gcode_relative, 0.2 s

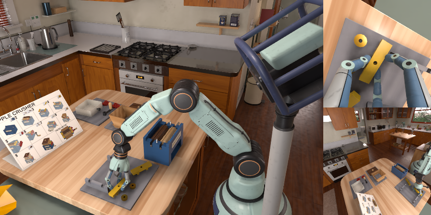R 545 45 952, 10 25 -96, 94 -35 1, 38, tips 0 -26 150, 27 14 148, -21 13 147. Base. Camera 194 823 1845, 15 -85 -50, -99 -17 -1

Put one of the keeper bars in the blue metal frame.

G91 G1 X0.5 Y-0.3 Z2.7 A0.0 B0.0 C0.0 S23.0
M100 (middle) -0.1 -1.7 -0.1
